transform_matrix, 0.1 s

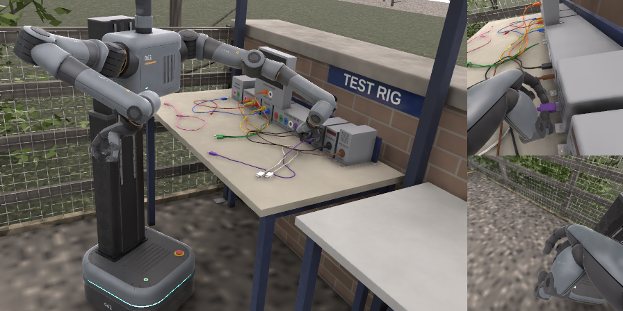R 282 -438 992, 5 -47 -88, -97 18 -15, 19, tips 17 22 108, 26 71 109, 6 44 75, -13 40 66. L 616 421 877, 19 41 -89, 96 -27 8, 4, tips 17 -31 107, 25 -58 109, 6 -45 63, -14 -43 56. Base. Camera 1207 -1252 1568, -46 79 -41, 85 53 7
right matrix: -0.230 -0.972 0.050 0.282 -0.862 0.179 -0.474 -0.438 0.452 -0.152 -0.879 0.992; gripper: 0.019; thumb: 0.017 0.022 0.108; index: 0.026 0.071 0.109; middle: 0.006 0.044 0.075; ring: -0.013 0.040 0.066
left matrix: 0.207 0.960 0.187 0.616 0.872 -0.268 0.410 0.421 0.444 0.078 -0.893 0.877; gripper: 0.004; thumb: 0.017 -0.031 0.107; index: 0.025 -0.058 0.109; middle: 0.006 -0.045 0.063; ring: -0.014 -0.043 0.056
base: 0.000 0.000 0.000

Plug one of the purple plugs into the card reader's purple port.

right matrix: -0.230 -0.972 0.050 0.282 -0.862 0.179 -0.474 -0.437 0.452 -0.152 -0.879 0.992
left matrix: 0.207 0.960 0.187 0.618 0.872 -0.268 0.410 0.422 0.444 0.078 -0.893 0.881; gripper: 0.000; thumb: 0.020 -0.047 0.099; index: 0.024 -0.043 0.099; ring: -0.014 -0.043 0.057
